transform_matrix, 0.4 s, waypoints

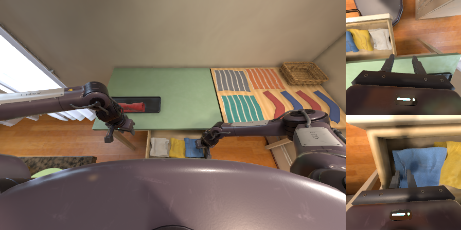R 322 -192 690, 0 8 -100, -5 100 8, 18. L 344 238 932, 0 0 -100, 17 99 0, 50. Base. Head 0 60. Camera 121 0 1506, 49 0 -87, 0 -100 0
right matrix: -0.999 -0.048 -0.003 0.322 -0.048 0.996 0.077 -0.192 -0.001 0.077 -0.997 0.690; gripper: 0.018
left matrix: -0.985 0.171 -0.001 0.344 0.171 0.985 0.000 0.238 0.001 0.000 -1.000 0.932; gripper: 0.050
base: 0.000 0.000 0.000
head: 0.001 1.051

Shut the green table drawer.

right matrix: -0.999 -0.034 -0.005 0.322 -0.034 0.999 -0.001 -0.196 0.005 -0.001 -1.000 0.729
head: 0.001 1.049
